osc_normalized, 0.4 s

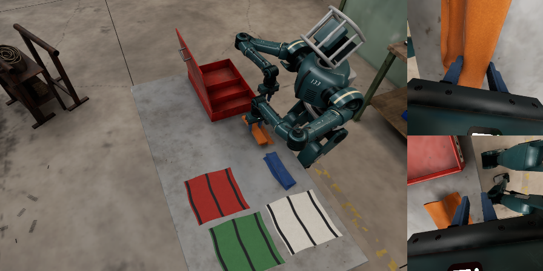R 257 -128 116, 0 0 -100, -100 1 0, 24. L 386 -2 57, -1 0 -100, 100 -1 -1, 46. Base. Camera 988 903 1319, -19 -59 -78, -94 34 -3

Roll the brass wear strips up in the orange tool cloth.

[0.000, 0.000, 0.000, 0.000, 0.000, 0.000, 0.57, 0.153, -0.005, 0.201, 0.000, 0.000, 0.000, 0.30, 0.000, 0.000, 0.000]
